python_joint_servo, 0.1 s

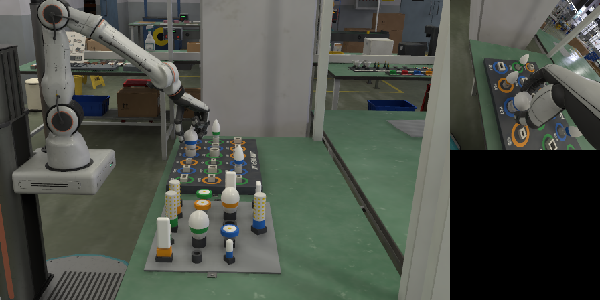R joints -10 -6 132 34 34 -77, 490 172 106, 0 -1 -100, 71 71 -1, 59, tips 21 27 177, 34 106 178, 8 107 178, -14 58 94, -30 56 84. Torso joints 418. Base. Camera 678 -1632 662, -3 95 -32, 100 3 1
arm.servo_j([-0.180, -0.107, 2.306, 0.602, 0.593, -1.344])
arm.gripper.move(0.059)
arm.move_thumb(0.021, 0.027, 0.177)
arm.move_index(0.034, 0.106, 0.178)
arm.move_middle(0.008, 0.107, 0.178)
arm.move_ring(-0.014, 0.058, 0.094)
arm.move_little(-0.030, 0.056, 0.084)
torso.move(0.418)
base.move(0.000, 0.000, 0.000)

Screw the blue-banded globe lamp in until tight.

arm.servo_j([-0.124, -0.030, 2.225, 0.612, 0.813, -1.717])
arm.move_ring(-0.015, 0.058, 0.093)
arm.move_little(-0.031, 0.056, 0.084)
